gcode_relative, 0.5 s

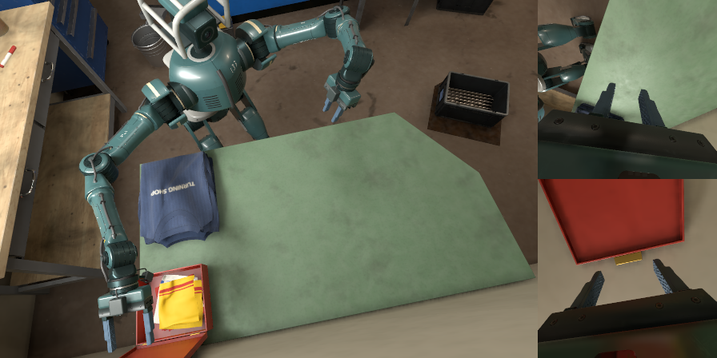R 663 -639 1110, 84 -47 -27, 48 88 0, 83. L 483 198 1064, -5 -27 -96, 99 -17 -1, 40. Base. Camera 824 -266 1843, -34 18 -92, 63 77 -8

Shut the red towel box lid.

T1 G91 G1 X13.0 Y-6.5 Z-2.1 A-0.8 B-1.7 C0.0 S79.9
